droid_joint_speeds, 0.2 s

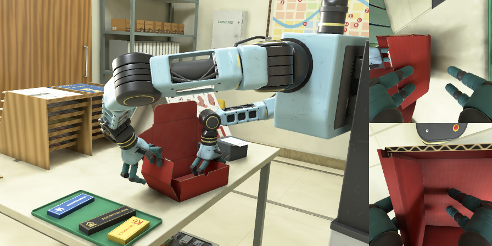R joints 51 18 -78 76 52 -83 -30, 464 -73 10, 0 -7 -100, 4 100 -7, 60, tips 19 -38 120, 19 38 120, -19 38 120, -19 -38 120. L joints 81 56 -111 86 127 -49 -84, 477 206 93, -2 -57 -82, 3 82 -57, 57, tips 19 36 119, 19 -37 119, -19 -37 119, -19 37 119. Torso joints 772. Base. Camera -336 911 516, 67 -70 -23, -72 -70 5

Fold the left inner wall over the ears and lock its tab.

[0.00, 0.00, 0.00, 0.00, 0.00, 0.00, 0.00, 0.42, 0.000, 0.000, 0.000, 0.000, 0.000, 0.000, 0.000, 0.000, 0.000, 0.000, 0.000, 0.000, -0.12, -0.16, 0.09, 0.06, 0.01, 0.15, 0.14, 0.49, 0.000, 0.000, 0.000, 0.000, 0.000, 0.000, 0.000, 0.000, 0.000, 0.000, 0.000, 0.000, 0.000, 0.000, 0.000, 0.00]
